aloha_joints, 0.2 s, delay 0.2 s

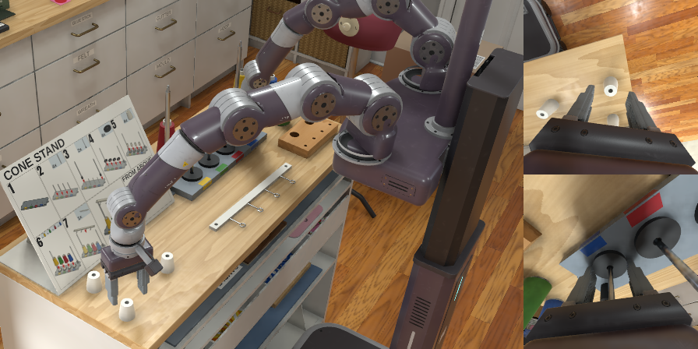R joints -16 52 46 54 -34 19 73, 530 -90 19, 24 -12 -96, 43 90 0, 55. L joints 56 70 17 47 0 45 -82, 354 630 55, 0 1 -100, 43 90 1, 57. Torso joints 875. Base. Camera -371 1495 1188, 37 -72 -59, -85 -51 9
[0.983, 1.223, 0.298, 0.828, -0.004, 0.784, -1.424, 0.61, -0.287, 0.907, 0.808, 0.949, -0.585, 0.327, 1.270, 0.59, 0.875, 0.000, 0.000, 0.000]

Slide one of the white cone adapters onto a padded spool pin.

[0.978, 1.362, 0.267, 0.733, -0.003, 0.770, -1.420, 0.61, -0.287, 0.906, 0.809, 0.949, -0.586, 0.327, 1.271, 0.53, 0.875, 0.000, 0.000, 0.000]
